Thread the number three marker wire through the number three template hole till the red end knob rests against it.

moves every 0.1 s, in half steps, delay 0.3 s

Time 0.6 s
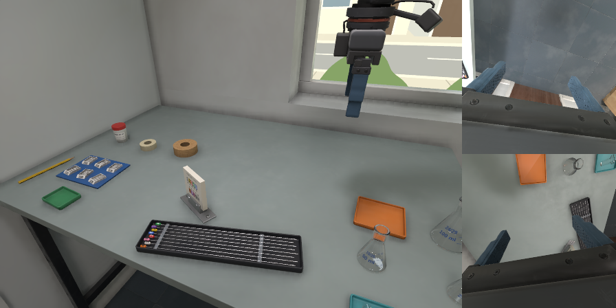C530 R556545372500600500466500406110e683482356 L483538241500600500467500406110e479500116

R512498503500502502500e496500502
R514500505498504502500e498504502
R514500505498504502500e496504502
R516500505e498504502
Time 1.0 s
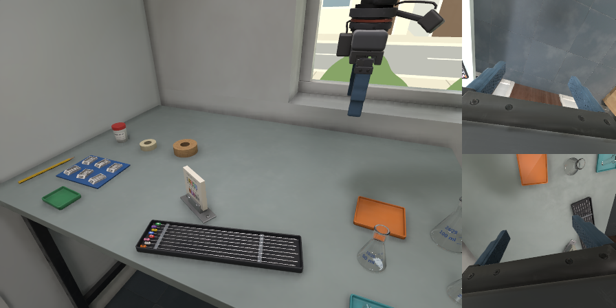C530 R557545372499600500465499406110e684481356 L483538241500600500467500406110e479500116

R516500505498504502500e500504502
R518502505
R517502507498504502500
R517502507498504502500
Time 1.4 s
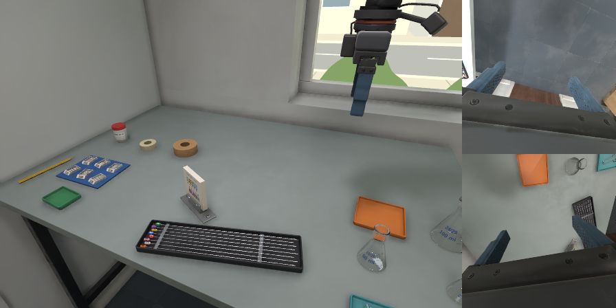C530 R560546374498600498463498407110e687483356 L483538241500600500467500406110e479500116

R518504505498504502500
R518506505498504504500
R520506506498504504500
R520508506496504502500
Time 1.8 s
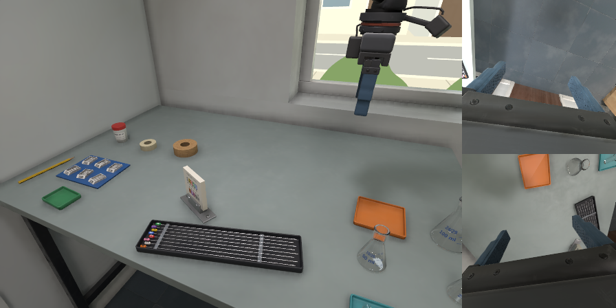C530 R563548376496600496460495409110e690486356 L483538241500600500467500406110e479500116

R518508505496504502500
R516510505496506504500
R516510503e503528508
R516512503496504504500e505538510
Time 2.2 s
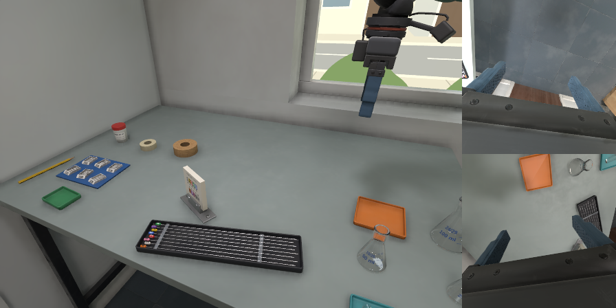C530 R566550378494600494457492410110e694489355 L483538241500600500467500406110e479500116

R514514501496504504500e503538510
R514514501496504504500e503540510
R512514501496504504500e501544512
R510514499496504504500e501546512
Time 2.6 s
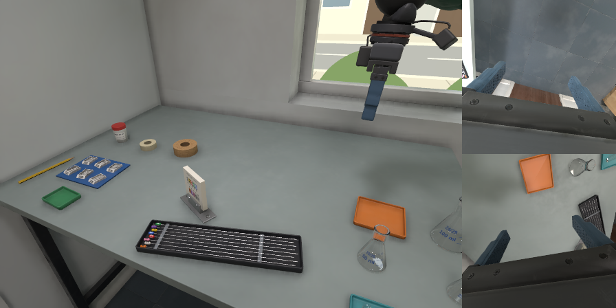C530 R570554380490599490454487412110e699493355 L483538241500600500467500406110e479500116

R508516497494502504500e499544512
R504518496494502504500e497548514
R502518496496502504500e495548514
R502518494496502504500e493550513
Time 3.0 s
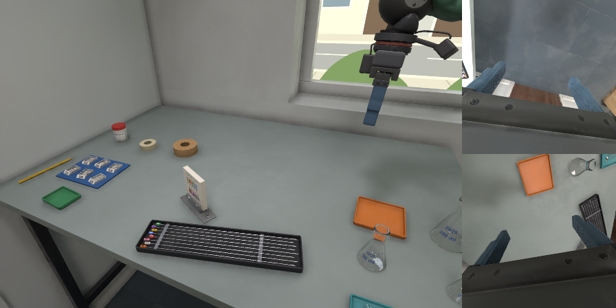C530 R572558381487598487452482414110e702499355 L483538241500600500467500406110e479500116

R501518492494502504500e493552513
R499516492494502504500e491548513
R497518492494502504500e489546513
R493518489496500504500e489548513
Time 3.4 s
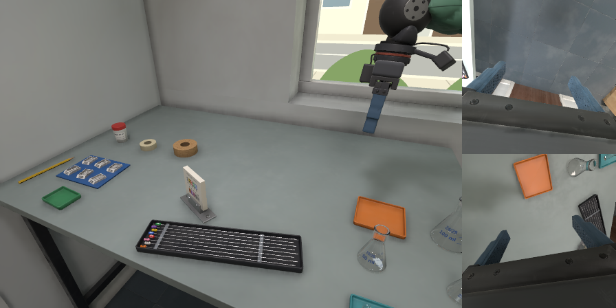C530 R572562380485597483451478416110e703504356 L483538241500600500467500406110e479500116

R491518487496500504500e487546513
R489516487494500504500e483540513
R487516485494500504500e477540514
R485516485496500504500e477544514
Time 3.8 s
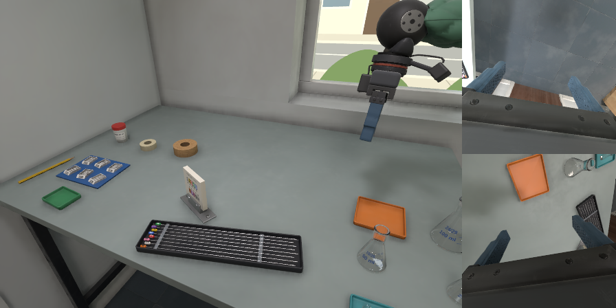C530 R571567379482596479451472417110e704511357 L483538241500600500467500406110e479500116

R483512485496498504500e475540514
R481512482496498504500e473536514
R482512480496498504500e477532512
R480510480496498502500e471530514
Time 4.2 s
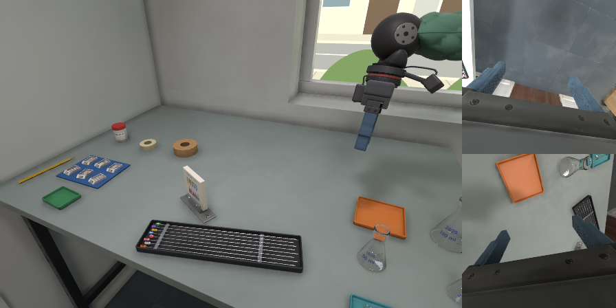C530 R567572376479594474452467419110e702520359 L483538241500600500467500406110e479500116

R478510480496498502500e469526514
R478508480496498504500e469526514
R478506478496498504500e469524514
R476504478498496502500e467522515
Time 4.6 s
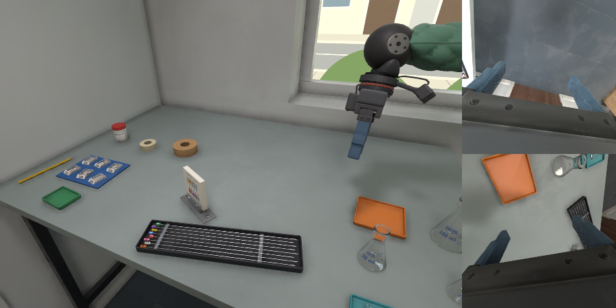C530 R563574373478593471454464419110e699523360 L483538241500600500467500406110e479500116

R476502480498496502500e465518513
R474502480e465518511 L502498496
R476500480498498502500
R478498478498496502500
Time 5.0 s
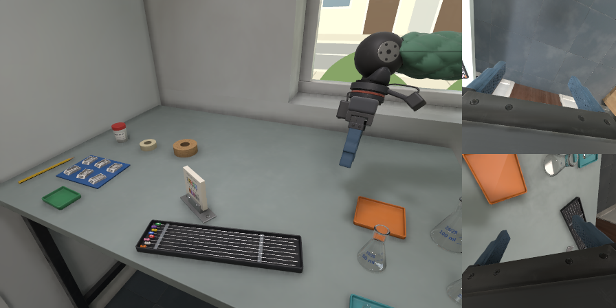C530 R558577369477592468456461419110e695527362 L483538241500600500467500406110e479500116

R476498478500496502500
R476498480500496502500
R478496480500496502500e465506509
R478494480500496502500e465500509 Le499500512
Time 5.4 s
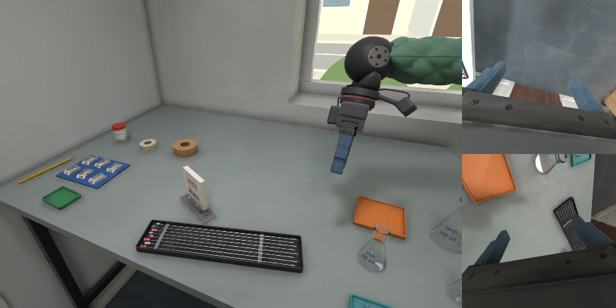C530 R552578364477591466459459419110e690530364 L483538241500600500467500406110e479500116

R478492480e465500509 Le499502512
R478490480500496500500e463502509 Le501506512
R478490480500496500500e463500509
R474486480502496500500e461494509
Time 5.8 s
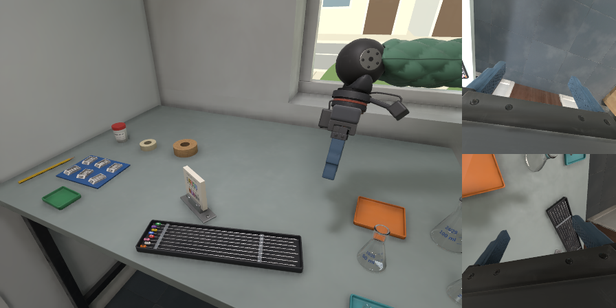C530 R547578361477591465461458418110e686530365 L483537241500600500467500406110e479499116

R476486480502496500500e461490509 Le499504512
R483492483502496500500e469494506
R485488487e472494504
R485488487502498500500e472490504
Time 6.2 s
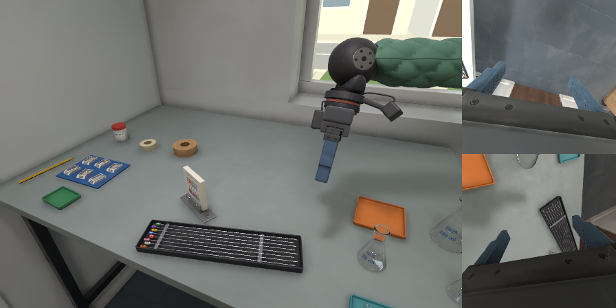C530 R542577357477591465464458417110e681530366 L483538241500600500467500406110e479499115

R487490487502498500500e472488504
R489490489502498500500e472488504
R489488489502498500500e472488504
R489488489502498500500e474488504
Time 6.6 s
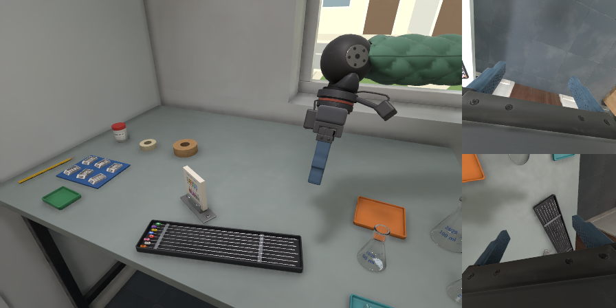C530 R538575355478591465465459415110e677528367 L483538241500600500467500406110e479499115

R491488491502498500500e474488504
R493488491502498500500e478486502 Le497512516
R493490491e480486502
R493488493502498500500e482488503
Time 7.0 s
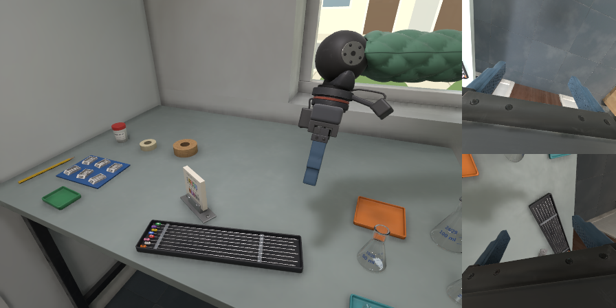C530 R535574353479592466467461414110e674526368 L483538241500600500467500406110e479499115

R495488494e480486502
R495490494502500500500e478486502
R496490494502500500500e478490502
R496492496e480492502
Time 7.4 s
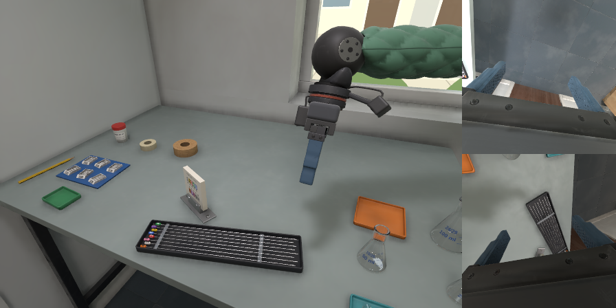C530 R533572351479592467468462413110e672524368 L483538241500600500467500406110e479500116

R496492496502500500500e480490502
R498492496e486486501
R500492496502498500500
R498490496
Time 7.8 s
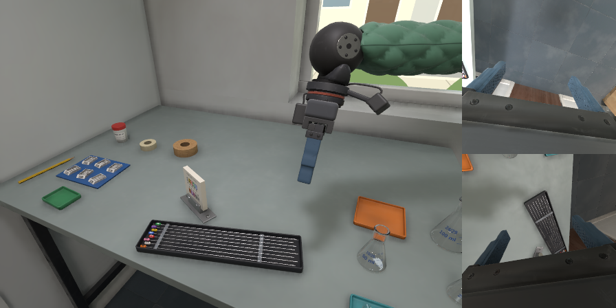C530 R532571351479592468468463413110e670521368 L483538241500600500467500406110e479499116

hold
hold
R500496498
hold
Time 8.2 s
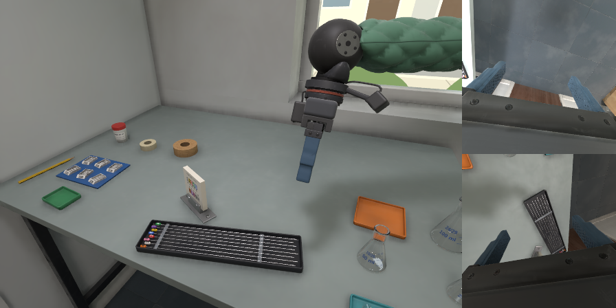C530 R531570350480593469469464412110e669520368 L483538241500600500467500406110e479499116

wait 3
R502494496
R502492494
R502492494
hold
hold
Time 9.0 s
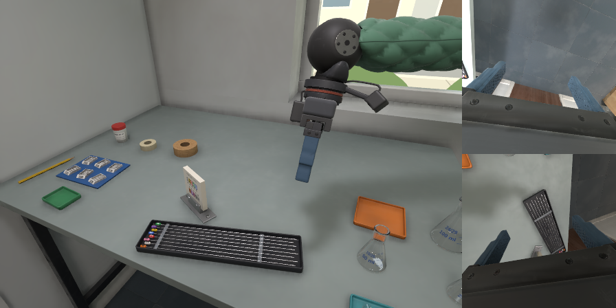C530 R531569350480593469469464412110e669520368 L483538241500600500467500406110e479499116

R496500496502498496460
R489504491503496490460
R475510486503490482460
R463516483504486474460
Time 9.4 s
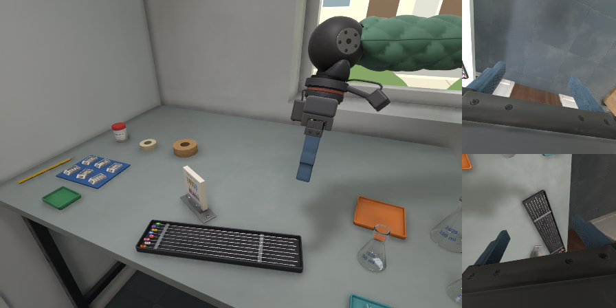C530 R531569350480593469469464412110e669520368 L483538241500600500467500406110e479499116

R454524478505484464460e362446495
R450530476507482458460
R450534478510480455468
R457538481510482455500 L502496496
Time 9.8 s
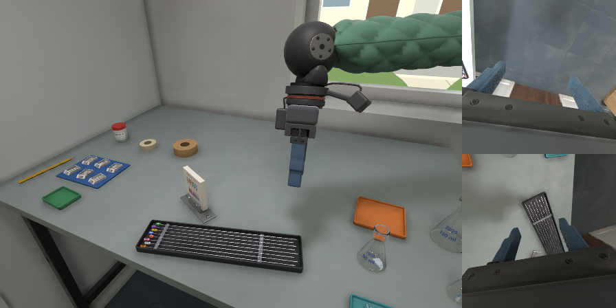C530 R526572348494595470471470409059e656515369 L483538241500600500467500406110e479499116

R461542481510484453500
R467542483510486455500
R475538486511488461500e365504455
R485530491511492469500e393508459
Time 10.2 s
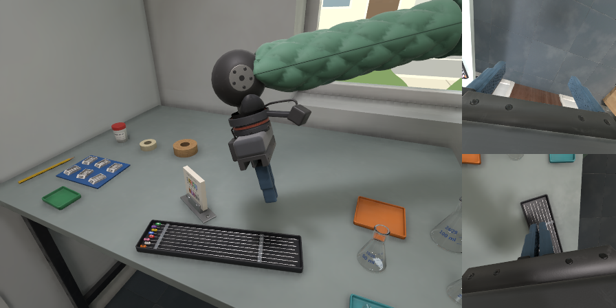C530 R515580344530593477476484404004e624505364 L483538241500600500467500406110e479499116

R491520493508494479500e418512467 L504496498
R496512496505496486500
R500502498
hold
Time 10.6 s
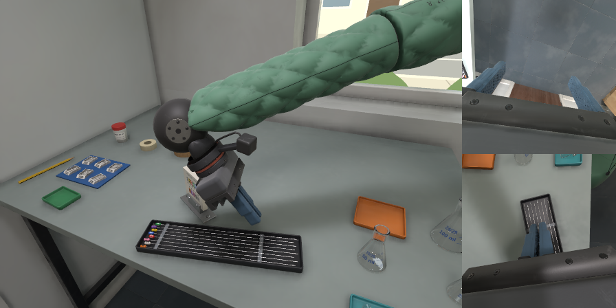C530 R509589341558580487482498402004e598504356 L483538241500600500467500406110e479499116

R500496496500500500500
R500496496
R500498498 L500498496
R502506498
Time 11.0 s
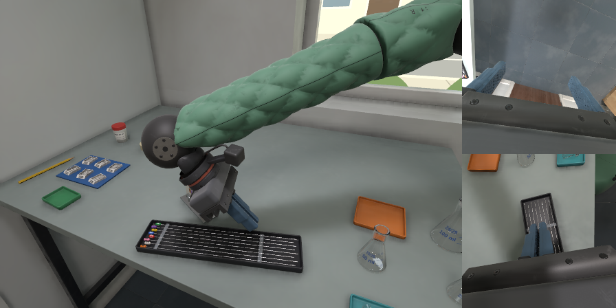C530 R508592341563577490483501401004e593505354 L483538241500600500467500406110e479499116

R502516496
R502528496
R502538494
R502538494e473528492
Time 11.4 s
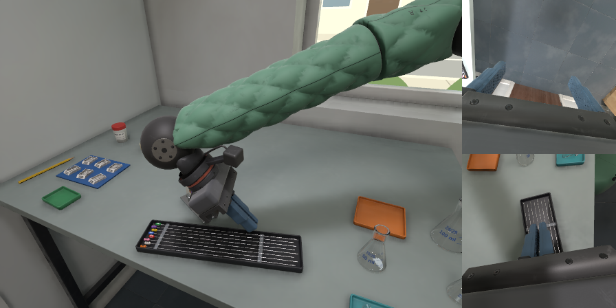C530 R508593340563577490483501401004e593506354 L483538241500600500467500406110e479499116

R502534496498500500500e473522490
R502524498
R502514498
R502510496 L502496498
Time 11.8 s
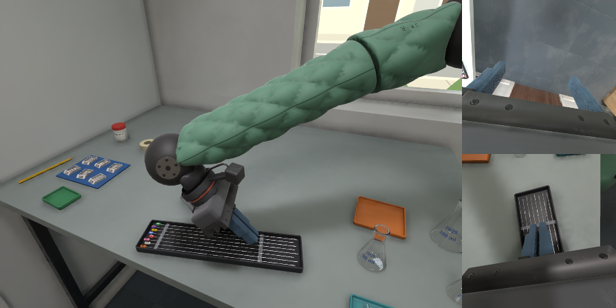C530 R508601340564576490483501401004e591510354 L483538241500600500467500406110e479499116

R502506496
R502502498
hold
R502498498502500500495
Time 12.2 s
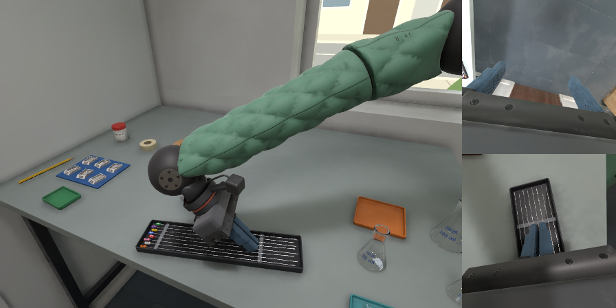C530 R508606340564576489483500401004e590511354 L483538241500600500467500406110e479499116

hold
hold
hold
hold
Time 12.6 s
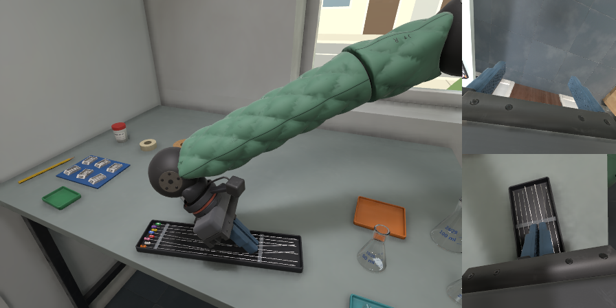C530 R508606340564576489483500401004e590512354 L483538241500600500467500406110e479499116

hold
hold
R502488498
R502476498
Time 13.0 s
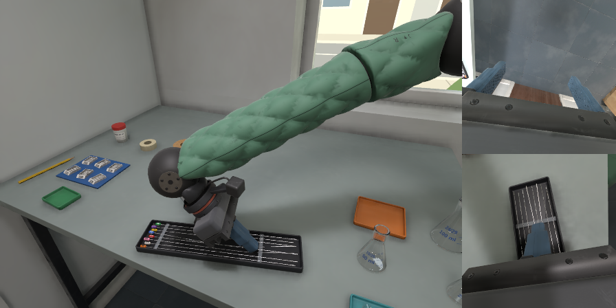C530 R508606340564576490483500401000e590512354 L483538241500600500467500406110e479499116

R502458498
R502444496
R500434496e491478491
R500430498e491478491
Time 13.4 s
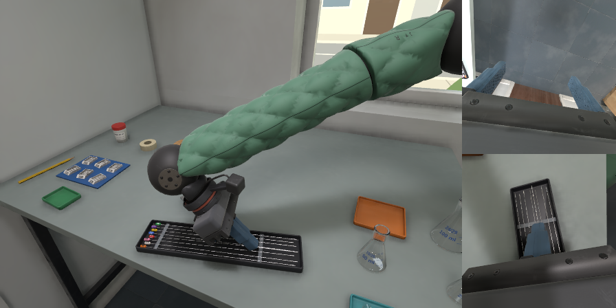C530 R508604340564576489483500401000e591511354 L483538241500600500467500406110e479499116

R500444498e493488493
R502464498e487496493
R502480498
hold
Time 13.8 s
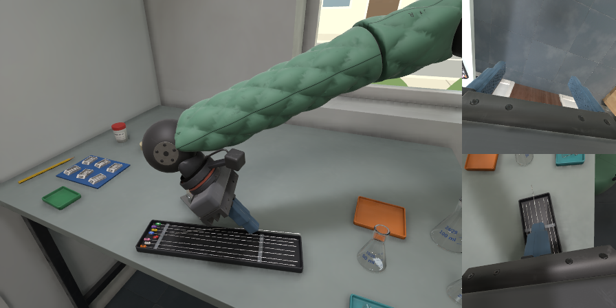C530 R508591340563577490483500401000e593505354 L483538241500600500467500406110e479499116

hold
hold
hold
hold
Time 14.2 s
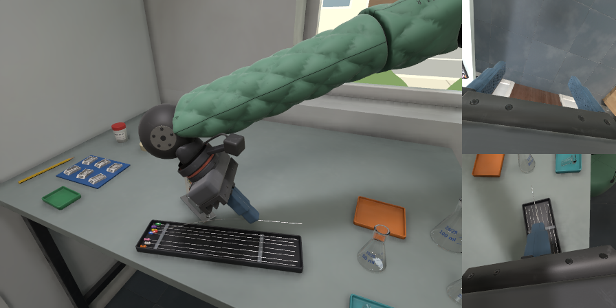C530 R508587340564577490483500401000e594503354 L483538241500600500467500406110e479499116

hold
hold
R496496498500498500500
R488496497500496500500
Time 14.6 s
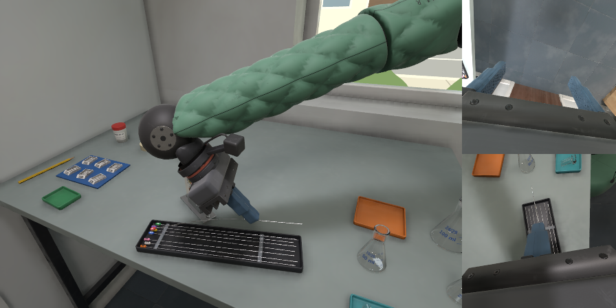C530 R508587340564576490483500401000e594503354 L483538241500600500467500406110e479499116

R478496496500494500500
R468496495500490500500
R454496496500486500500
R442498497500482502500e419512457
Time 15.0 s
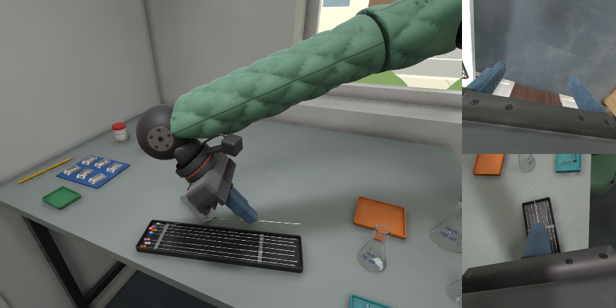C530 R507587340564576490485500401000e593503353 L483538241500600500467500406110e479499116

R430498496500478502500e414512449
R420496500502474500500e403522440
R417498505502472500500e401524434
R415502509502468500500e401528428
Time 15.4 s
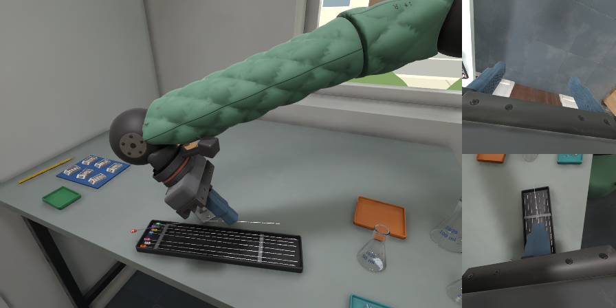C530 R497587340564576496495499400000e583504348 L483538241500600500467500406110e479499116

R418502515502466502500e409532430
R426502522500466502500e417536433
R433502529500466500500e423538434
R441504533502466500500e435538439
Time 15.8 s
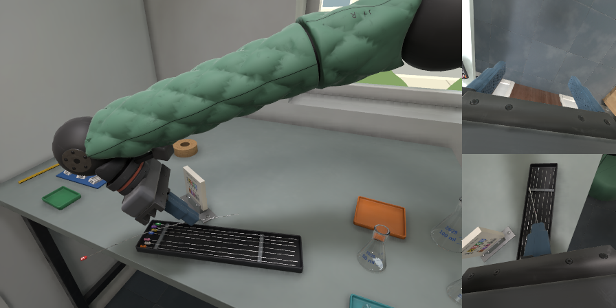C530 R478588341564576510516500401000e565506336 L483538241500600500467500406110e479499116

R451504538502468502500
R461504539502470502500
R469504538502472502500
R477504532502478500500
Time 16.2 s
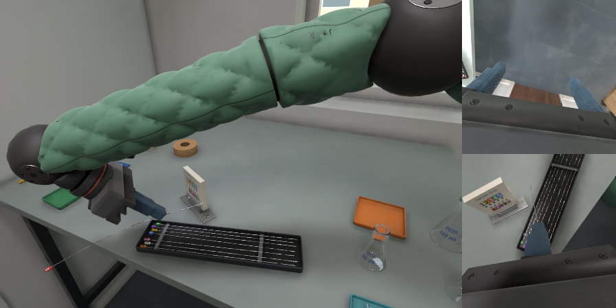C530 R462589347559576525540499408000e553510325 L483538241500600500467500406110e479499116

R488502521502486500500
R493500511502490502500
hold
hold
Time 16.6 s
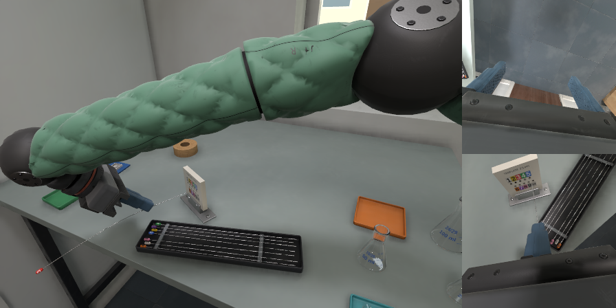C530 R455591355553576536557499418000e548513321 L483538241500600500467500406110e479499116

hold
hold
R502496498
hold
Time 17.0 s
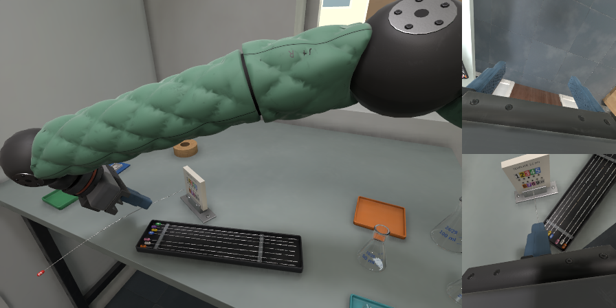C530 R453591357551577539561500421000e548513321 L483538241500600500467500406110e479499116

hold
hold
R506496502
R511496507
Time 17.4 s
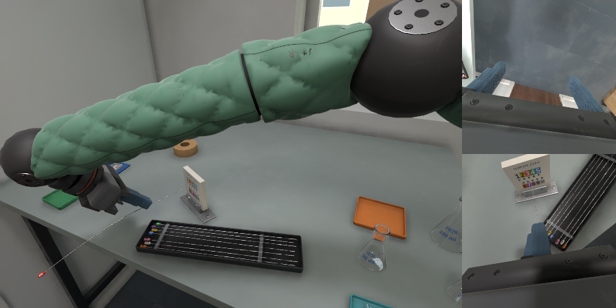C530 R453591357551577539561500421000e548513321 L483538241500600500467500406110e479499116

R515498511
R517498513
R515502509e483520487
R510504505
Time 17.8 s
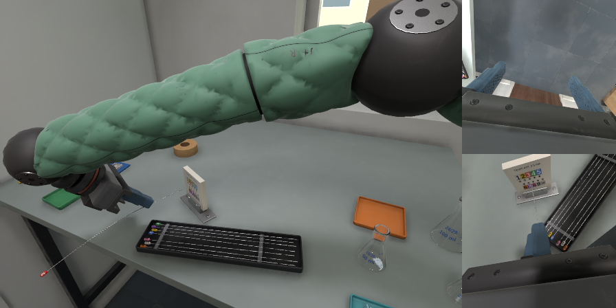C530 R454591358551577539561500421000e549513322 L483538241500600500467500406110e479499116

R508502501
R510502503
R512500505
R515498507
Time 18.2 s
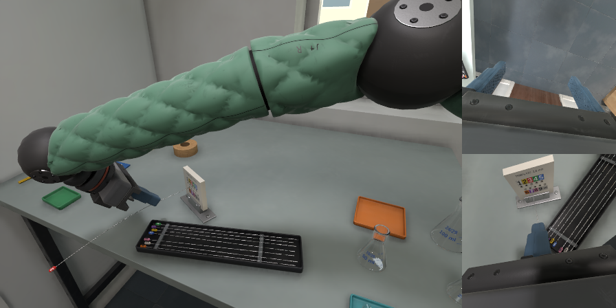C530 R457593361551577539561500421000e551512323 L483538241500600500467500406110e479499116

R519496510
R525494514
R530492521
R536492525
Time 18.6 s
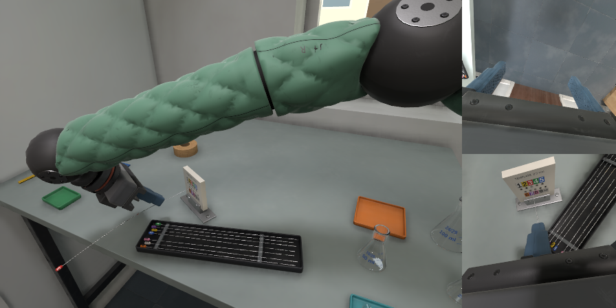C530 R459594363551577539561500421000e554512326 L483538241500600500467500406110e479499116

R540494527
R536494523
R529494516e498510502
R519494510
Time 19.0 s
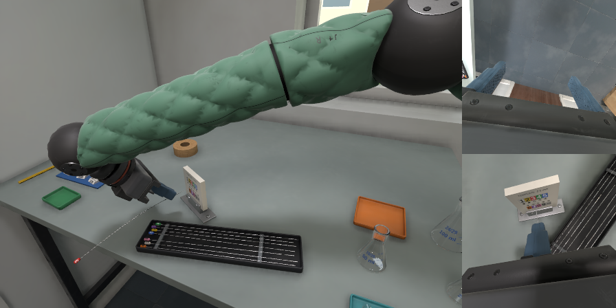C530 R465593367551577539561500421000e559510331 L483538241500600500467500406110e479499116

R510494503
hold
hold
R502496498
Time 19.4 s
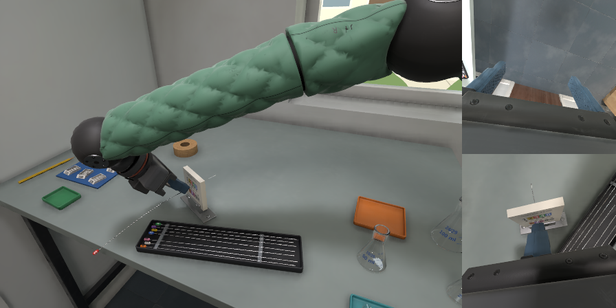C530 R471593372551577539561500421000e564508335 L483538241500600500467500406110e479499116

R502496498
R502496498500500500516
hold
hold
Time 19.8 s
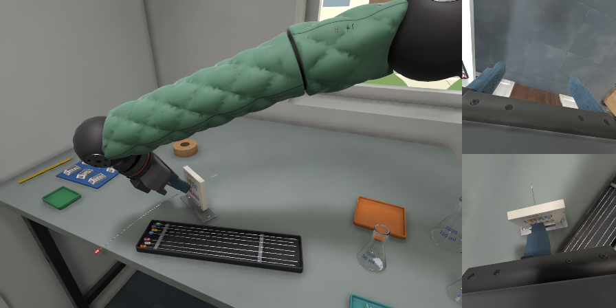C530 R471593372551577539561500421000e564508335 L483538241500600500467500406110e479499116

hold
R502488496
R500474496498502502500
R500454498495502508500
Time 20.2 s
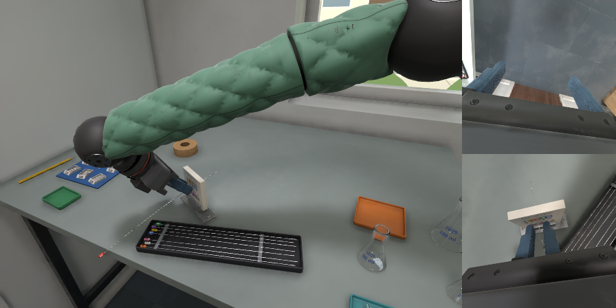C530 R471593372551577539561500421016e564508335 L483538241500600500467500406110e479499116

R504434500491500511500
R519434510487500517500e529478518
R542456527484500523500
R559486539482500525500
